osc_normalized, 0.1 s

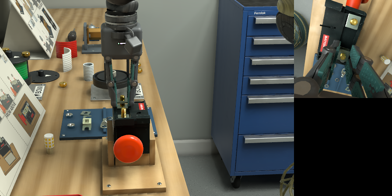R 767 -46 144, 0 0 -100, 91 -41 0, 22. Camera 1192 810 525, -46 -81 -38, -87 49 0

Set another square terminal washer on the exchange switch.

[0.000, 0.000, 0.000, 0.000, 0.000, 0.000, 0.43]
